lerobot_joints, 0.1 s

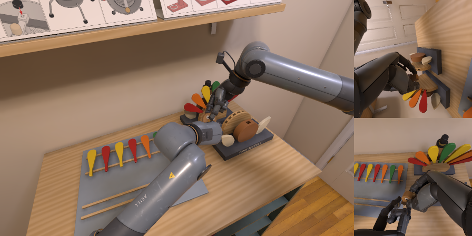R joints 55 62 -41 105 87 -80 80, 591 -132 218, -35 59 -73, 82 -19 -55, 14, tips 16 28 123, 25 59 125, 6 59 125, -13 40 59. L joints 38 29 -48 117 38 -51 -56, 562 -98 177, 80 -24 -55, 33 94 5, 10, tips 16 -28 123, 25 -64 125, 6 -45 64, -13 -42 58. Torso joints 710. Camera 195 109 592, 73 -22 -64, -33 -94 -5
{"right_j1.pos": 55.1, "right_j2.pos": 61.7, "right_j3.pos": -41.0, "right_j4.pos": 105.1, "right_j5.pos": 86.7, "right_j6.pos": -80.0, "right_j7.pos": 80.0, "right_grip.pos": 15, "right_thumb_x.pos": 16.5, "right_thumb_y.pos": 28.3, "right_thumb_z.pos": 123.4, "right_index_x.pos": 24.5, "right_index_y.pos": 58.8, "right_index_z.pos": 125.4, "right_middle_x.pos": 5.6, "right_middle_y.pos": 58.9, "right_middle_z.pos": 124.6, "right_ring_x.pos": -13.3, "right_ring_y.pos": 40.2, "right_ring_z.pos": 59.5, "left_j1.pos": 37.6, "left_j2.pos": 29.3, "left_j3.pos": -47.8, "left_j4.pos": 117.3, "left_j5.pos": 37.8, "left_j6.pos": -50.8, "left_j7.pos": -56.0, "left_grip.pos": 11, "left_thumb_x.pos": 16.4, "left_thumb_y.pos": -27.6, "left_thumb_z.pos": 123.5, "left_index_x.pos": 25.0, "left_index_y.pos": -63.9, "left_index_z.pos": 124.9, "left_middle_x.pos": 5.6, "left_middle_y.pos": -44.9, "left_middle_z.pos": 63.9, "left_ring_x.pos": -13.5, "left_ring_y.pos": -41.9, "left_ring_z.pos": 57.5, "t1.pos": 710.3}

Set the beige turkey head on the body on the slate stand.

{"right_j1.pos": 55.0, "right_j2.pos": 62.1, "right_j3.pos": -40.9, "right_j4.pos": 105.3, "right_j5.pos": 86.5, "right_j6.pos": -80.0, "right_j7.pos": 79.6, "right_grip.pos": 0, "right_thumb_x.pos": 18.1, "right_thumb_y.pos": 43.1, "right_thumb_z.pos": 119.6, "right_index_x.pos": 23.6, "right_index_y.pos": 49.1, "right_index_z.pos": 122.1, "right_middle_x.pos": 5.6, "right_middle_y.pos": 52.6, "right_middle_z.pos": 121.9, "right_ring_x.pos": -13.2, "right_ring_y.pos": 40.7, "right_ring_z.pos": 58.4, "left_j1.pos": 34.3, "left_j2.pos": 30.2, "left_j3.pos": -46.9, "left_j4.pos": 120.2, "left_j5.pos": 35.7, "left_j6.pos": -52.4, "left_j7.pos": -52.3, "left_grip.pos": 19, "left_thumb_x.pos": 16.5, "left_thumb_y.pos": -22.8, "left_thumb_z.pos": 123.4, "left_index_x.pos": 25.8, "left_index_y.pos": -70.7, "left_index_z.pos": 124.9, "left_middle_x.pos": 5.6, "left_middle_y.pos": -44.8, "left_middle_z.pos": 70.6, "left_ring_x.pos": -13.5, "left_ring_y.pos": -40.9, "left_ring_z.pos": 63.2, "t1.pos": 710.3}
